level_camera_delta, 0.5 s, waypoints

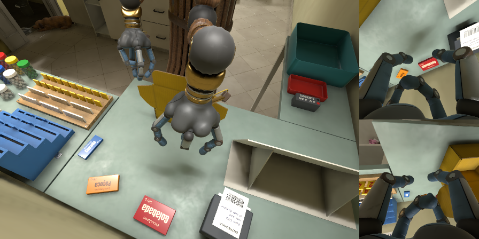R -180 533 612, 0 87 -49, 43 -44 -78, 55, tips 0 -32 179, 42 0 179, 0 42 179, 25 0 114. L 14 470 239, -16 97 -18, 98 13 -17, 95, tips 0 57 179, 35 0 179, 0 -57 179, 25 0 114. Base. Camera 1463, 1 82 58, 100 -1 0

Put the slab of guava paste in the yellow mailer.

R500500499500500500501i500500501m500501500r500500500 L415567358504528484501t500500501i500500500m500500500r500500500 B500500500
